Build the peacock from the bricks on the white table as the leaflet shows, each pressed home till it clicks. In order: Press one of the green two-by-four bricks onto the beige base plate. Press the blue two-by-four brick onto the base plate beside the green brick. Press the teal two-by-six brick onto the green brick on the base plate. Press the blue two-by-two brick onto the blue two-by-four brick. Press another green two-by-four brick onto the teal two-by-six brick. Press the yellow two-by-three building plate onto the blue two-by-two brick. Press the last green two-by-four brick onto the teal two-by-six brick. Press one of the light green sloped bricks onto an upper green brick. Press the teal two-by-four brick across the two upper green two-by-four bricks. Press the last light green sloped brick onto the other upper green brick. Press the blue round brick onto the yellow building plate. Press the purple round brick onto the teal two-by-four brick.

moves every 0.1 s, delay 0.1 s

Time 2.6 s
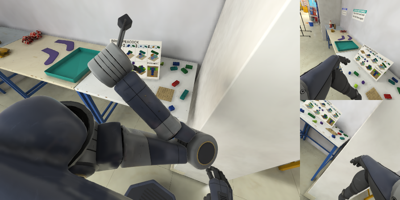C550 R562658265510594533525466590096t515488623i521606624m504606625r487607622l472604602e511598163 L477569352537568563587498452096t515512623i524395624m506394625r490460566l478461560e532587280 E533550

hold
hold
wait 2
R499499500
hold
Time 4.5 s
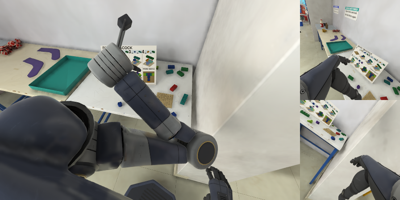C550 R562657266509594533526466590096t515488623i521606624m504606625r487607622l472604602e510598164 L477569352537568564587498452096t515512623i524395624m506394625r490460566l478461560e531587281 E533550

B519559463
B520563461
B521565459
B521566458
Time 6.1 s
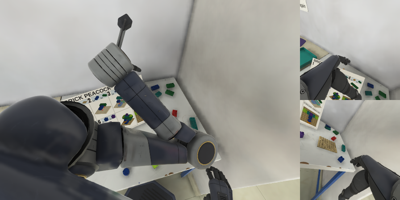C550 R562657265510594533526466590096t515488623i521606624m504606625r487607622l472604602e511598163 L477569352537568563587498452096t515512623i524395624m506394625r490460566l478461560e532587280 E533550

B510533479
B508527483
B506521487
B504514491
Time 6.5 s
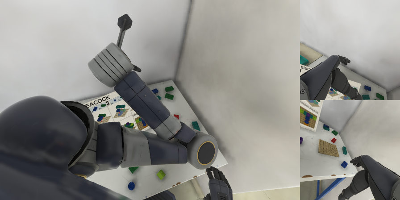C551 R562657265510594533526466590096t515488623i521606624m504606625r487607622l472604602e511598163 L477569352537568563587497452096t515512623i524395624m506394625r490460566l478461560e532587280 E533550

B502508495
hold
hold
hold
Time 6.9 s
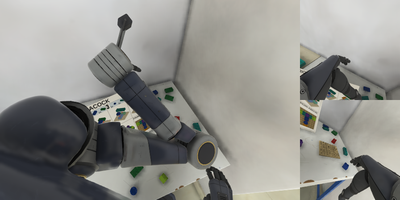C551 R562657265510594533526466590096t515488623i521606624m504606625r487607622l472604602e511598163 L477569351537568563587498452096t515512623i524395624m506394625r490460566l478461560e532587280 E533550

hold
hold
L503507504499502500500t500497501i500506501m500503500
L509515509498505501500t500489501i500515501m500512500
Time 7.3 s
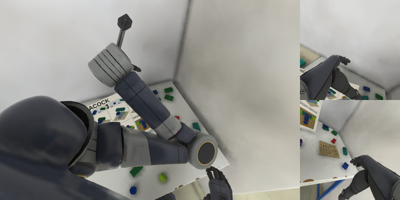C550 R562657265510594533526466590096t515488623i521606624m504606625r487607622l472604602e510598163 L477569352537568563587498452096t515512623i524395624m506394625r490460566l478461560e532587280 E533550

L516524515496508503500t500488501i500514501
L522531519495511504500t500488500i500511500m500512500
L525535523494515505500t500489500i500511500m500512500
L526537524493517506500t500487500i500511500m500512500
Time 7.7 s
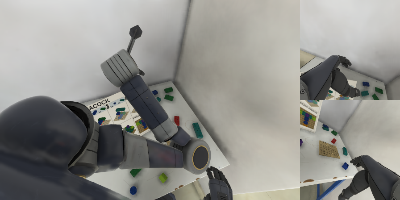C550 R562657265510594533526466590096t515488623i521606624m504606625r487607622l472604602e510598163 L484580358541573555581498442077t515500624i524410626m506406625r490460566l478461560e528595277 E533550

L526537524493518507500t500487500i500510500m500512500
L526536524493519508500t500495500i500505500m500505500
L526535524494519509500t500497500m501505500e493507508
L526534524495520509500t500502500m501500500e493507510
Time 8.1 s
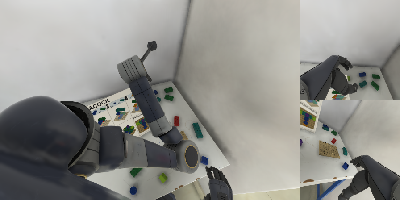C550 R562657265510594533526466590096t515488623i521606624m504606625r487607622l472604602e510598163 L496597368545582534563498422050t515486624i524422626m506420625r490460566l478461560e524602279 E533550

L526534523495520510500t500495499i500504499m500503499r500500499l501500499
L525534523496520510500t500498500i500501500m500502500l501500500
L525534523497520510500t500494500i500503500m500503500
L526533522498520511500t500499500i500498500m500501500
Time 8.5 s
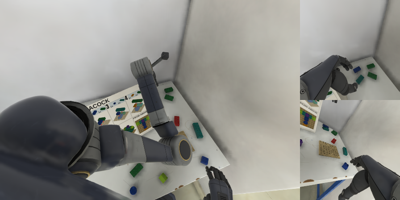C550 R562657265510594533526466590096t515488623i521606624m504606625r487607622l472604602e510598163 L508613378540591514537498407046t515484624i524425625m506422625r490460566l479461559e520605284 E533550

L527533522499521512500
L527534522499521511500
L526535522500520511500t500501500
L526535521502519511500e493500514
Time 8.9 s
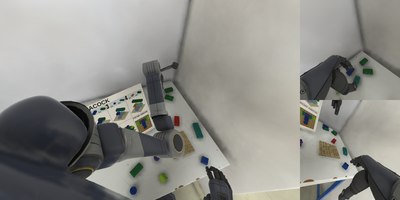C550 R562657265510594533526466590096t515488623i521606624m504606625r487607622l472604602e510598163 L519628387526597500506498400045t515483624i524423625m506423625r490460566l479461559e516608290 E533550

L524534520503518510500e494499514
L522532518503516508500
L520530516503514507500
L518527514503512506500
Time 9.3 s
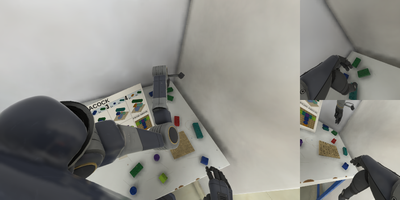C550 R562657265510594533526466590096t515488623i521606624m504606625r487607622l472604602e510598163 L529645396511599496479499402045t515483624i524423625m506423625r490460566l479461559e512608297 E533550

L514523511503510505500
L511520509503508505500
L507518506503506503500
L503515503502504502500
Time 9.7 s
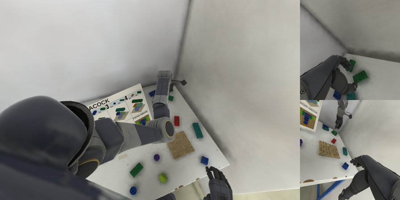C550 R562657265510594533526466590096t515488623i521606624m504606625r487607622l472604602e510597163 L535656401502600498465499406045t515483624i524423625m506423625r490460566l479461559e510607302 E533550

L501511501501502501500
L500506500
L499503499
hold
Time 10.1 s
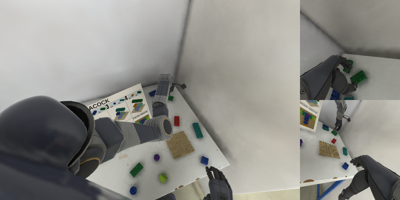C550 R562657265510594533526466590096t515488623i521606624m504606625r487607622l472604602e510597163 L536662402500600500461500408045t515483624i524423625m506423625r490460566l479461559e508607303 E533550

L500499499
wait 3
L500498499
hold
L499498498
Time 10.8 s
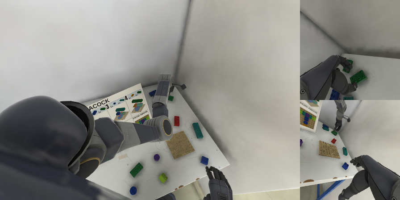C550 R562657265510594533526466590096t515488623i521606624m504606625r487607622l472604602e510597163 L536662402500600500461500408045t515483624i524423625m506423625r490460566l479461559e508608303 E533550

hold
hold
hold
hold
Le493504503
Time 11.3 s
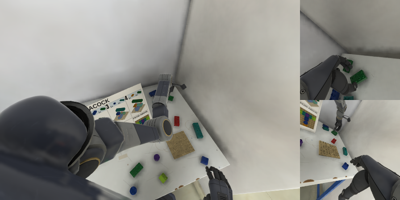C550 R562657265510594533526466590096t515488623i521606624m504606625r487607622l472604602e510597163 L536662402500600500461500408045t515483624i524423625m506423625r490460566l479461559e508608303 E533550

L500499500e486509504
Le484510505
Le485509504
Le485507504
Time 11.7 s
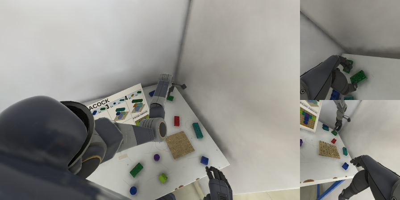C550 R562657265510594533526466590096t515488623i521606624m504606625r487607622l472604602e510597163 L536662402500600500461500408045t515483624i524423625m506423625r490460566l479461559e503611304 E533550

Le485506505
Le485506505
Le486505505
hold
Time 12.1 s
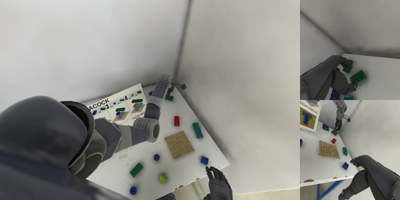C550 R562657265510594533526466590096t515488623i521606624m504606625r487607622l472604602e510597163 L536662402500600500461500408045t515483624i524423625m506423625r490460566l479461559e497614306 E533550

hold
L500500498
hold
L500499499
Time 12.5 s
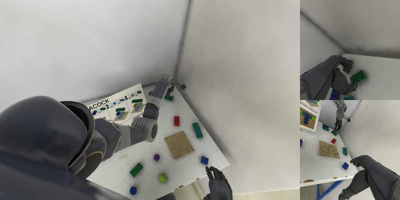C550 R562657265510594533526466590096t515488623i521606624m504606625r487607622l472604602e510597163 L536662402500600500461500408045t515483624i524423625m506423625r490460566l479461559e495615307 E533550

L500500499
L500505498
L501512497t500499500
L501516498t500495500i500502500m500502500l500499499
L500516499t500497500i500503500m500503500l500499500
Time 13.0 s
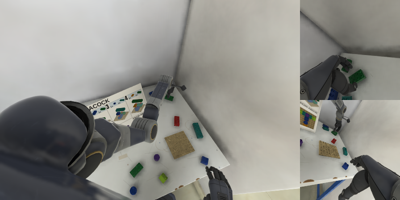C550 R562657265510594533526466590096t515488623i521606624m504606625r487607622l472604602e510597163 L537665401500600500461500408045t515483624i524423625m506423625r490460566l479461559e495615306 E533550

L500513499t500496500i500505500m500504500
L500509499t500496500i500505500m500504500l500500501
L499504499i500504500m500504500
L499501500t500497500i500504500m500504500
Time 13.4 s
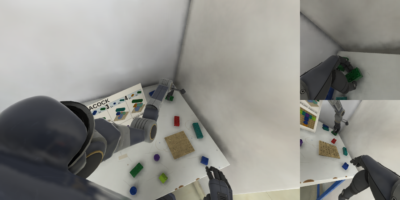C550 R562657265510594533526466590096t515488623i521606624m504606625r487607622l472604602e510597163 L537671401500600500461500408036t515479624i524427625m506427625r490460566l479460559e494615307 E533550

Lt500497500i500504500m500504500
L500500499t500497500i500504500m500504500
Lt500501500i500504500m500504500
Lt500495499i500502499m500502499
Lt501484496i499506498m500506498r500499498l500500498
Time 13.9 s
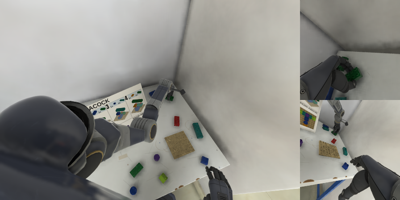C550 R562657265510594533526466590096t515488623i521606624m504606625r487607622l472604602e510597163 L537671401500600500461500408029t515477624i524433625m506433625r490460566l478461560e494615307 E533550

Lt502473492i499510497m499509496r500500497l501500497
Lt502473492i498511497m499511496
Lt502474492i498513497m499512496r500500497l501499497
L499498500r500500497
L499491499l500500498
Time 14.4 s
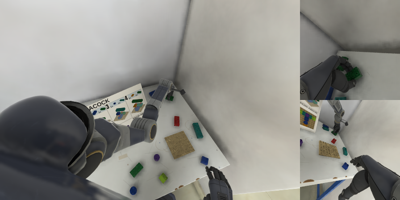C550 R562657265510594533526466590096t515488623i521606624m504606625r487607622l472604602e510598163 L537672401500600500461500408026t515474624i523432625m506433625r490460563l479460557e494615307 E533550

L500482496502499499500i499513496m500512495r500500497l500500498
L501478483506496496500
L500478468509492492500r500499497l500499498
L499481455510489490500
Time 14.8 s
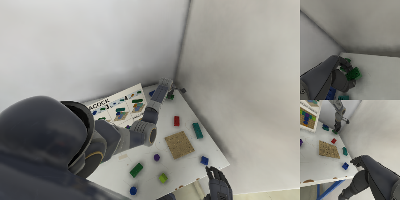C551 R562657265510594533526466590096t515488623i521606624m504606625r487607622l472604602e510597162 L537665398503600504464505407026t515474624i523433625m506433625r490460559l479460554e493619301 E533550

L500485448510488489500r500499498l500499498
L501490445508486489500
L501493444506485490500
L501495443502485492500r500499499
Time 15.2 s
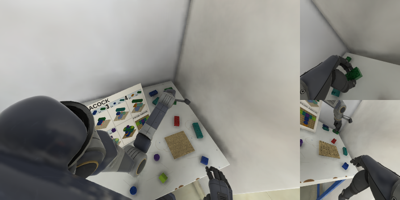C550 R562657265510594533526466590096t515488623i521606624m504606625r487607622l472604602e510598163 L538658378516597520483523404026t515474624i523433625m506433625r490459557l478459552e482630279 E533550

L502496443498484494500
L502498444495484498500
L503500445492485501500
L503501449490486503500
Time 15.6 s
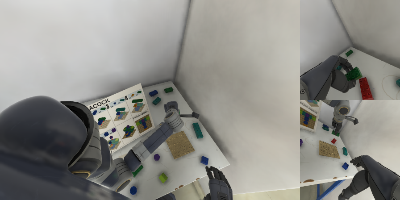C550 R562657265510594533526466590096t515488623i521606624m504606625r487607622l472604602e511598163 L539657354519595524508523403026t515474624i523433625m506433625r490458556l478459551e470633269 E533550

L503503454489487505500
L503505460489489507500
L503507465490491507500
L502509472491493506500
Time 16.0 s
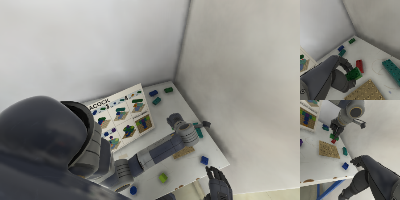C550 R562657265510594533526466590096t515488623i521606624m504606625r487607622l472604602e510598163 L540658333509599512526510404026t515474624i523433625m506433625r490458556l478459551e473633269 E533550

L502511478492495506500
L501514487494496504500
L500515495497498502500
L499513499
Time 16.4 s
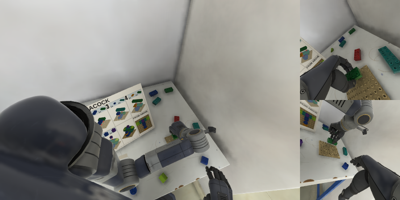C550 R562657265510594533526466590096t515488623i521606624m504606625r487607622l472604602e510598163 L540663323501600502534501406026t515474624i523433625m506433625r490458556l478459551e478632269 E533550

L499509500
hold
hold
hold
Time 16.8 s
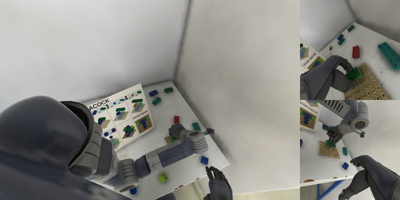C550 R562657265510594533526466590096t515488623i521606624m504606625r487607622l472604602e510598163 L540667323500600501534501406026t515474624i523433625m506433625r490458556l478459551e477632269 E533550

L499501498499500499500
L499502496499500498500
L500502497
L500502499
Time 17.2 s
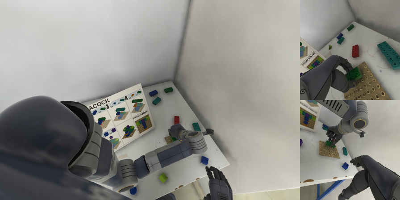C550 R562657265510594533526466590096t515488623i521606624m504606625r487607622l472604602e510598163 L540668322502600500534499406026t515474624i523433625m506433625r490458556l478459551e476632269 E533550

L500502500
L499502500
L499502499
hold
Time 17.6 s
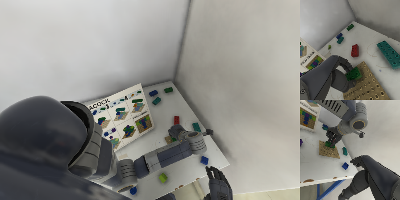C550 R562657265510594533526466590096t515488623i521606624m504606625r487607622l472604602e510598163 L540669322502600500534499406026t515474624i523433625m506433625r490458556l478459551e476632269 E533550

L500501499
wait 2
L500505500t503471489i498514496m500513495r499499500
L500508499
L499510499t503470489
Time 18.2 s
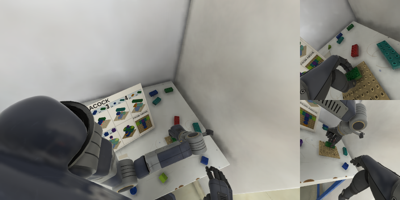C550 R562657265510594533526466590096t515488623i521606624m504606625r487607622l472604602e511598164 L540670322502600500534500406026t515474624i523433625m506433624r490458556l478459551e476632269 E533550

L499513500t503471489
L499515500
L499515500
hold
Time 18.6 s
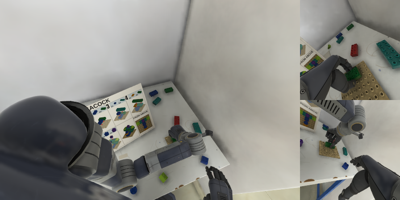C550 R562657266510594533526465590096t515488623i521606624m504606625r487607622l472604602e511598164 L541671323503600501534500406025t515473624i523433625m507433624r490457556l478459551e476633270 E533550

hold
hold
L499509500t502485496i500507498m499507498
L499505500t500499500i500500501m500501500
L499502500t500502500i500499500m500499500
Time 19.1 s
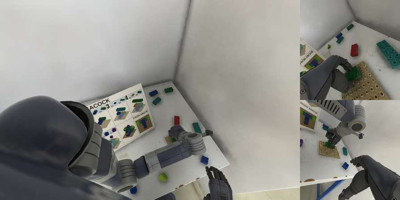C550 R562657266510594533526466590096t515488623i521606624m504606625r487607622l472604602e511598164 L541671323503600501534500406026t515474624i523433625m506433624r490457556l478459551e476632270 E533550

L499498499t500502500i500497500m500497500
L499491499t500503500i500496500m500496500
L499482502501500499500t500499500i500499500m500499500
L494476513505499497500t500506500i500494500m500494500r500501502l500501501
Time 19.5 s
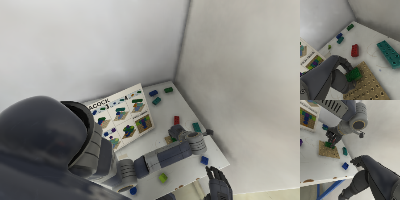C550 R562657265510594533526466590096t515488623i521606624m504606625r487607622l472604602e510598163 L540668322502600500534500406033t515477624i523429625m506429624r490457556l478459551e476632269 E533550

L488475526508498495500r501503503l501503503
L484480538510497493500i501495500r500502506l501502505
L481485547511496493500t500503501m500498501r500501504l500500504
L480489551511496493500m500499501r500500503l501500503
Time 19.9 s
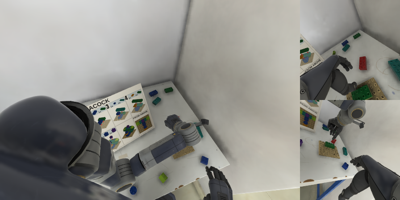C550 R562657265510594533526466590096t515488623i521606624m504606625r487607622l472604602e510598163 L535658336510599513538508408043t515482624i523424625m506424624r490460561l479461555e473633269 E533550

L479492552510496494500i500499500r500500502l500500502
L479493553507496495500r500500502
L480494554504496497500r500500502l500500502
L480496555501496499500r500500502
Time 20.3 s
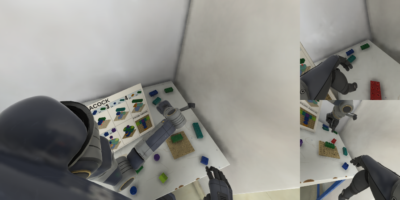C550 R562657265510594533526466590096t515488623i521606624m504606625r487607622l472604602e510598163 L526655360517595525544516412045t515484625i524423625m506423625r490460563l478461558e474633271 E533550

L480497555499496500500r500500502e530492520
L481498555496496501500l501500501
L482499554493497503500r500500501
L483500550492497505500
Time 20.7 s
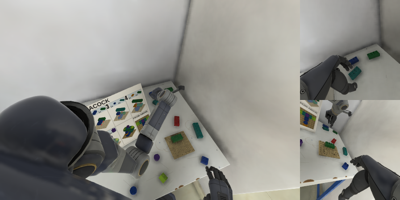C550 R562657265510594533526466590096t515488623i521606624m504606625r487607622l472604602e510598163 L518654384514597522549512414045t515484625i524423625m506423625r490460566l479461559e486629280 E533550

L484501546491497505500
L487503541491497505500
L489504535492498505500
L491506529493499505500
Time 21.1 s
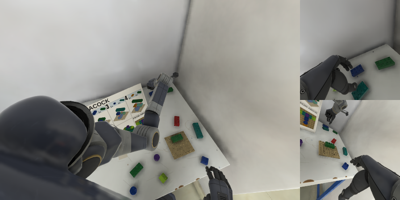C550 R562657265510594533526466590096t515488623i521606624m504606625r487607622l472604602e510598163 L511655404506599509553504415045t515484625i524423625m506423625r490460566l479461560e496618299 E533550

L492507524495499504500
L495509515496499503500
L497511507497499502500
L499510502
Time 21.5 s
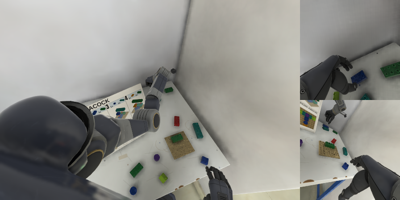C551 R562657265510594533526466590096t515488623i521606624m504606625r487607622l472604602e510597163 L508659412500600500554500416045t515484625i524423625m506423625r490460566l479461560e497608313 E533550

L500507500
L500503499
hold
hold
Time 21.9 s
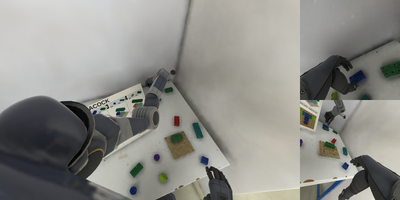C550 R562657265510594533526466590096t515488623i521606624m504606625r487607622l472604602e510597163 L507662413500600500554500416045t515484625i524423625m506423625r490460566l479461560e496607315 E533550

L501505499
L501512499t500499500i500501500m500501500
L501515499
L500515499t500495500i500504500m500504500
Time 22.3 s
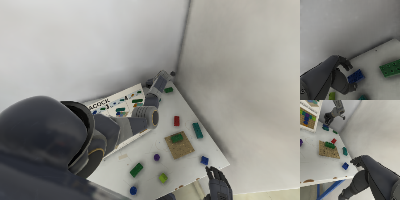C550 R562657265510594533526466590096t515488623i521606624m504606625r487607622l472604602e510597163 L508666413500600500554500416045t515483625i524423625m506424625r490460566l479461560e496607316 E533550

L500513498t500494500i500505500m500505500
L500509498m500505500
L499505499t500495500i500505500m500505500
Lt500495500i500505500m500505500
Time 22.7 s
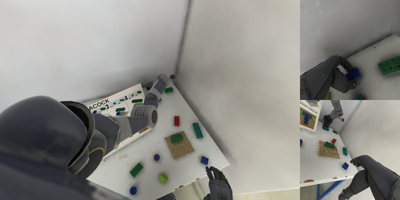C550 R562657265510594533526466590096t515488623i521606624m504606625r487607622l472604602e510597163 L508671413500600500554500416034t515478625i524428625m506429625r490460566l479461560e495606317 E533550

L500500499t500495500m500505500
Lt500499500i500505500m500501500
Lt501493498i500502499m500503498
Lt502482495i499507498m500508497r500500497l500500498
Lt503472491i498511497m499512495
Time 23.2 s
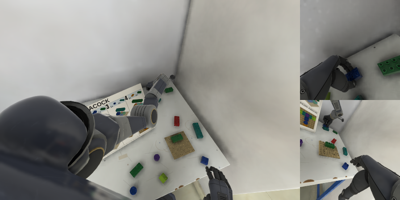C550 R562657265510594533526466590096t515488623i521606624m504606625r487607622l472604602e510597163 L508671413500600500554500416029t515476625i524433626m506432626r490460566l479461560e495606317 E533550

Lt503472490i498513496m499513495r500500497l501500497
Lm499514495r500500497l501499497
Lt502474491r500500497
L499498499i499514496r500500497l500500498
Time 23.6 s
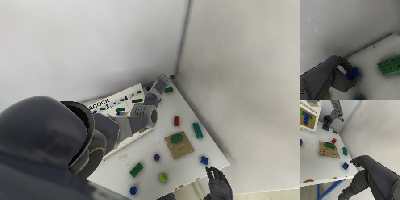C550 R562657265510594533526466590096t515488623i521606624m504606625r487607622l472604602e510597163 L508672413500600500554500416026t515473624i523432625m506432625r490460562l479461556e495606317 E533550

L499490499r500500497l500500498
L500481498501502499500
L502470495503505498500r500499497l500499498
L503461490505509497500
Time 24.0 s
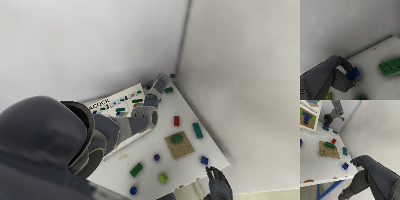C551 R562657265510594533526466590096t515488623i521606624m504606625r487607622l472604602e510597163 L508668413501600500553500415026t515473624i524432625m506432625r490460559l479460554e495607315 E533550

L505459481507513497500
L507461471509515496500r500499499l500499498
L510467463509517496500
L513474458510519497500
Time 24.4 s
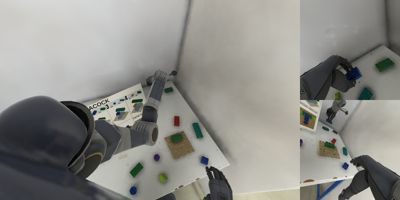C550 R562657265510594533526466590096t515488623i521606624m504606625r487607622l472604602e510597163 L510651405507599510537507407026t515473624i524432625m506432625r490459557l478459552e495618301 E533550

L515481455510520498500r499499499
L515486453509521499500
L516491452508521501500
L516494452508522502500
